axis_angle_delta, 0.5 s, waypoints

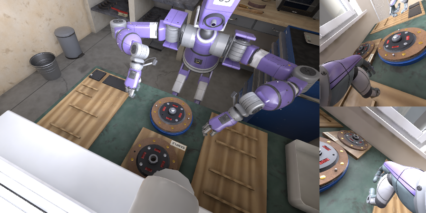R 482 -240 85, -2 1 -100, 100 2 -2, 10, tips 17 29 107, 18 64 108, 6 43 74, -10 40 66. L 522 188 72, 0 0 -100, -69 72 0, 43, tips 14 -18 124, 23 -75 126, 6 -76 126, -10 -40 66. Base. Camera 960 51 730, -57 -17 -80, -39 92 7

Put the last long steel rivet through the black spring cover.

right position: -3.2 -19.6 0.0; rotation: -0.08 -0.38 -0.92 1.3; gripper: 1.0; thumb: 0.0 0.0 0.0; index: 0.0 -0.1 0.0; middle: 0.0 0.0 0.0; ring: 0.0 0.0 -0.1
left position: 0.0 0.0 0.0; gripper: 4.3; thumb: 0.0 0.0 0.0; index: 0.0 -0.1 0.0; ring: 0.0 0.0 0.0
base: 0.0 0.0 0.0
